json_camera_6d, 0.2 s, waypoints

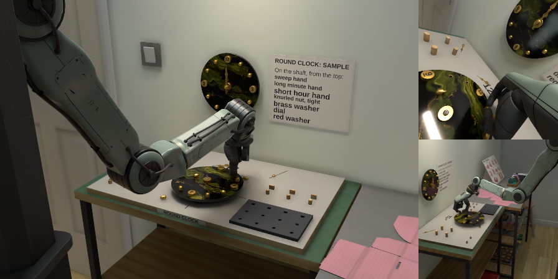R 75 101 1390, 3 92 38, 8 -38 92, 0, tips 22 42 128, 24 67 131, 8 54 77, -14 51 68. Base. Camera 1517, -2 -93 -38
{"arm": {"position": [0.075, 0.101, 1.390], "rotation": [-0.997, -0.006, 0.080, 0.076, -0.381, 0.921], "gripper": 0.000, "thumb": [0.022, 0.042, 0.128], "index": [0.024, 0.067, 0.131], "middle": [0.008, 0.054, 0.077], "ring": [-0.014, 0.051, 0.068]}, "base": [0.000, 0.000, 0.000]}

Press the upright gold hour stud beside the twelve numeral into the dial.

{"arm": {"position": [0.074, 0.105, 1.389], "rotation": [-0.997, -0.006, 0.080, 0.076, -0.380, 0.922], "gripper": 0.000, "thumb": [0.023, 0.049, 0.125], "index": [0.026, 0.059, 0.127], "middle": [0.008, 0.054, 0.077], "ring": [-0.014, 0.051, 0.067]}, "base": [0.000, 0.000, 0.000]}
